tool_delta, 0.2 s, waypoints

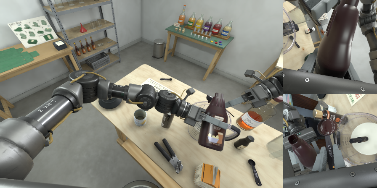R 341 407 293, -77 64 -4, 55 69 47, 17. L 280 405 208, 89 9 -44, -16 -84 -51, 52. Base. Head 5 49. Camera 694, 0 75 66, 100 0 0

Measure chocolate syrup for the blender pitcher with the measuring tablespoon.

R500500500529500515496 L500501500500500500495 B500500500
